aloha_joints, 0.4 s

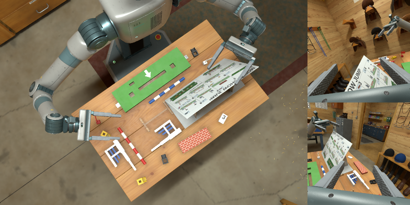R joints 0 57 36 126 -65 72 -27, 469 -356 1127, 52 80 -29, 84 -54 0, 86. L joints 22 44 2 135 -82 56 -29, 506 162 1145, 41 -91 -7, -89 -39 -24, 128. Torso joints 668. Base. Camera 597 -256 2292, -12 8 -99, 51 86 1
[0.391, 0.774, 0.038, 2.355, -1.440, 0.970, -0.506, 1.00, -0.007, 0.986, 0.637, 2.194, -1.131, 1.256, -0.478, 0.67, 0.668, 0.000, 0.000, 0.000]

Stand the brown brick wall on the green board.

[0.391, 0.775, 0.039, 2.355, -1.439, 0.970, -0.507, 1.00, 0.386, 1.112, 0.026, 2.171, -1.269, 1.125, -0.453, 0.67, 0.668, 0.000, 0.000, 0.000]
